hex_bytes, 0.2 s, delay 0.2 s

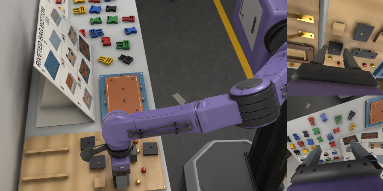R -140 744 1304, 0 100 0, 4 0 -100, 94. L -56 962 634, 1 100 0, -12 0 99, 55. Base. Camera 1848, 1 71 70, 100 -1 0

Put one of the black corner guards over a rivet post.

8008008008008008000008008008008008008006AD800800800
